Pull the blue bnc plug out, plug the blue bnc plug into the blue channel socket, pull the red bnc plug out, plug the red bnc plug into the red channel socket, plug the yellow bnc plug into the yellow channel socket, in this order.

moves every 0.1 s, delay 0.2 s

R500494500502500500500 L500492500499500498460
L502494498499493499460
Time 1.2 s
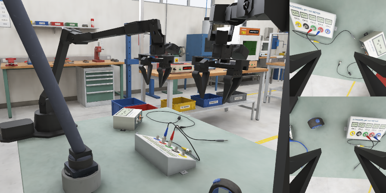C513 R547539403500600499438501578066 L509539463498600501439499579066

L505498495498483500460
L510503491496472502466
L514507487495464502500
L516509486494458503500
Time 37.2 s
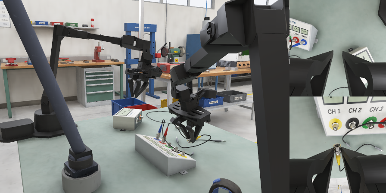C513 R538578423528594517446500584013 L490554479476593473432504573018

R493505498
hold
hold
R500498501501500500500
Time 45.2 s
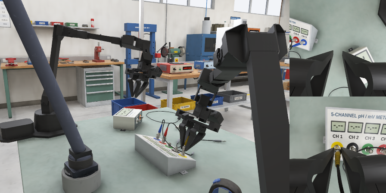C513 R532583417469593478438498579013 L490554479476593473432504573018

R499497499
R497499500
R496501501501499500500
hold
hold
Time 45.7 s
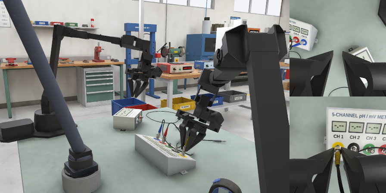C513 R532584417469592477439499579013 L490554479476593473432504573018

hold
R496499500
R495499500501496501500
R495499501505482504500
R495498501509467507500
R495498501511455508500
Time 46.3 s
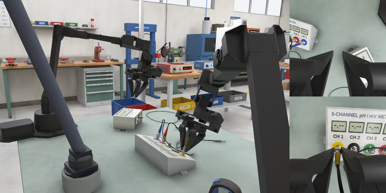C513 R532584417469592477437499578013 L490554479476593473432504573018

R494498501512453508500
R494498501508465505500
hold
hold
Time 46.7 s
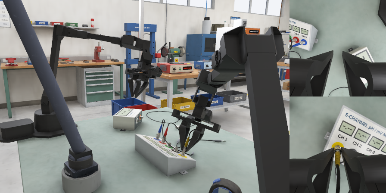C513 R532584417472593475409484539013 L490554479476593473432504573018

hold
R495499500
hold
R495499500501498500500
R495499500502499500500
R494500500504500500500
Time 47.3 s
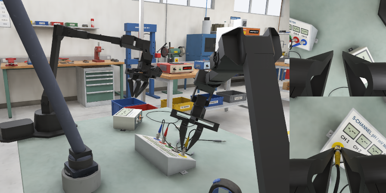C513 R532584417474593474406482531013 L490554479476593473432504573018

R489503497503499500500
R484507495501498500500
R480510493499496500500
R477512492
R477511492497495500500
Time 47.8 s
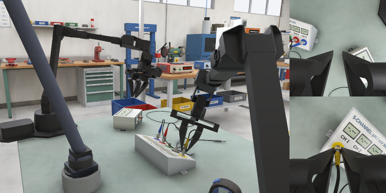C513 R532585417474594477407482531013 L490554479476593473432504573018

R477510492
hold
hold
R485504496495511498500
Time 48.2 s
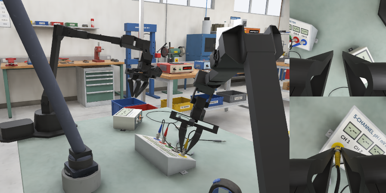C513 R531586417474594477407482531013 L490554479476593473432504573018

R491502499492528495500
R493501499490540492500
R493500500489545492500
R494499500489546491500
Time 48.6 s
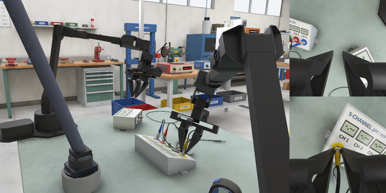C513 R531586417473593477418490556013 L490554479476593473432504573018

R495499500490546491500
R496498501490546491500
R498496502491544492500
R501491505496530495500
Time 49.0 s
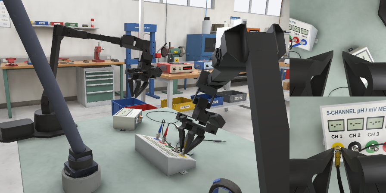C513 R532586417471593479460508591013 L490554479476593473432504573018

R505485507502515498500
R508482509506505500500
R511479510507505500500
hold
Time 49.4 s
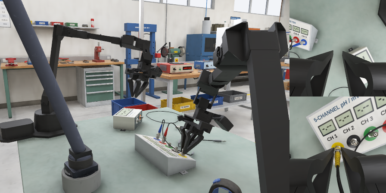C513 R532586417470593480482515597013 L490554479476593473432504573018

R512479511
hold
hold
R506484507505503500500
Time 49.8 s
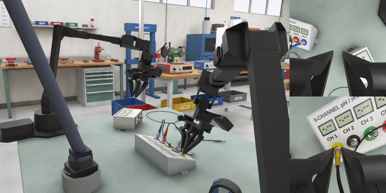C513 R532586417470593480482515597013 L490554479476593473432504573018

R501488505503501500510
R500489504503500500507
hold
hold
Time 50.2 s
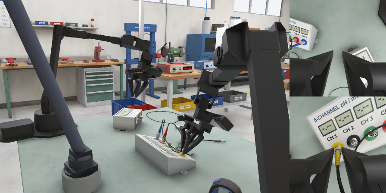C513 R532586417470593480482515597020 L490554479476593473432504573018

hold
R499490504
hold
hold
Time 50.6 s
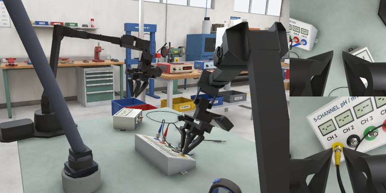C513 R532586417470593480482515597020 L490554479476593473432504573018

R502480506504500500500
R505469508504501500500
R509457510
R513446513
R517434514505502499500
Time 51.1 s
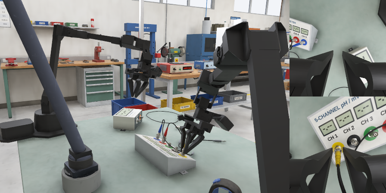C513 R532584417470593479482516597020 L490554479476593473432504573018

R518425514505502499540
R515421511505502500540
R510423507505502500540
R505434504505501500533
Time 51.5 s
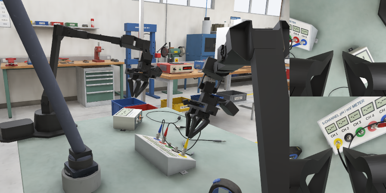C513 R537566420470593480484516597034 L490554479477593473432504573018

R501446502504501500500
R499460501
hold
hold
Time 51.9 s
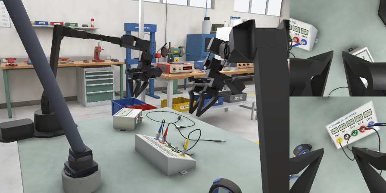C513 R539552421470593480485516598066 L490554479477593473432504573018

hold
R499485501504500501500
hold
hold
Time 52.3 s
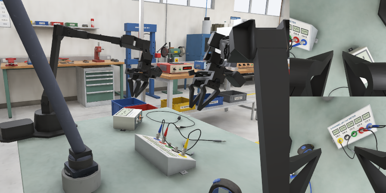C513 R539551421470593480485516598066 L490554479477593473432504573018

hold
hold
hold
hold
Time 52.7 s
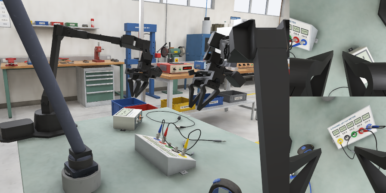C513 R538551421470593480485516598066 L490554479477593473432504573018

hold
hold
hold
hold
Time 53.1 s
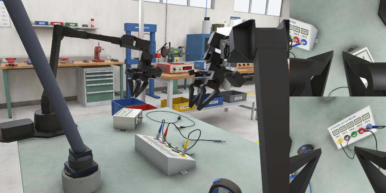C513 R538551421470593480485516598066 L490554479477593473432504573018

hold
hold
hold
hold
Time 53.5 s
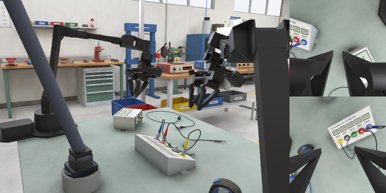C513 R538551421470593480485516598066 L490554479477593473432504573018

done
